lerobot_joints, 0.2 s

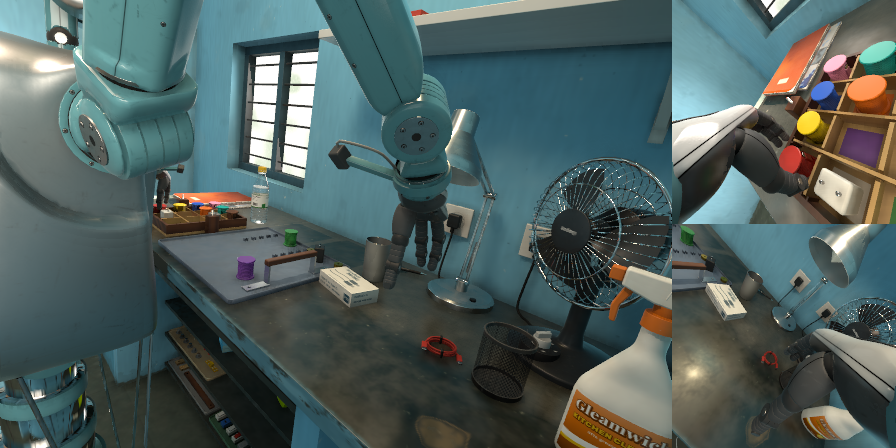R joints 24 147 -57 127 -1 15 118, 302 -500 206, 0 0 -100, 100 0 0, 96, tips 15 -12 123, 21 106 124, 4 106 125. L joints 44 76 -49 116 36 -87 90, 449 472 69, 0 5 -100, -61 -79 -4, 57, tips 15 -8 124, 21 -80 125, 4 -80 126. Torso joints 330. Base. Camera -135 -672 376, 79 56 -25, 60 -79 13
{"right_j1.pos": 23.5, "right_j2.pos": 146.6, "right_j3.pos": -56.7, "right_j4.pos": 126.7, "right_j5.pos": -0.8, "right_j6.pos": 15.1, "right_j7.pos": 118.0, "right_grip.pos": 100, "right_thumb_x.pos": 15.0, "right_thumb_y.pos": -11.9, "right_thumb_z.pos": 123.1, "right_index_x.pos": 21.2, "right_index_y.pos": 105.6, "right_index_z.pos": 124.3, "right_middle_x.pos": 4.1, "right_middle_y.pos": 106.2, "right_middle_z.pos": 125.3, "left_j1.pos": 44.3, "left_j2.pos": 76.0, "left_j3.pos": -48.8, "left_j4.pos": 115.6, "left_j5.pos": 36.2, "left_j6.pos": -87.0, "left_j7.pos": 89.8, "left_grip.pos": 60, "left_thumb_x.pos": 15.5, "left_thumb_y.pos": -7.7, "left_thumb_z.pos": 124.2, "left_index_x.pos": 21.3, "left_index_y.pos": -80.0, "left_index_z.pos": 125.2, "left_middle_x.pos": 4.2, "left_middle_y.pos": -80.0, "left_middle_z.pos": 125.5, "t1.pos": 329.8, "forward.pos": 0.0, "left.pos": 0.0, "turn_left.pos": 0.0}

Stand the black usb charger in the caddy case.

{"right_j1.pos": 23.5, "right_j2.pos": 146.6, "right_j3.pos": -56.7, "right_j4.pos": 126.7, "right_j5.pos": -0.8, "right_j6.pos": 15.1, "right_j7.pos": 118.0, "right_grip.pos": 100, "right_thumb_x.pos": 15.0, "right_thumb_y.pos": -11.9, "right_thumb_z.pos": 123.1, "right_index_x.pos": 21.2, "right_index_y.pos": 105.6, "right_index_z.pos": 124.3, "right_middle_x.pos": 4.0, "right_middle_y.pos": 106.1, "right_middle_z.pos": 125.3, "left_j1.pos": 46.7, "left_j2.pos": 76.9, "left_j3.pos": -46.7, "left_j4.pos": 117.0, "left_j5.pos": 39.3, "left_j6.pos": -90.2, "left_j7.pos": 87.6, "left_grip.pos": 56, "left_thumb_x.pos": 15.4, "left_thumb_y.pos": -12.0, "left_thumb_z.pos": 124.2, "left_index_x.pos": 21.3, "left_index_y.pos": -80.3, "left_index_z.pos": 125.2, "left_middle_x.pos": 4.3, "left_middle_y.pos": -80.0, "left_middle_z.pos": 125.4, "t1.pos": 329.9, "forward.pos": 0.0, "left.pos": 0.2, "turn_left.pos": 0.0}
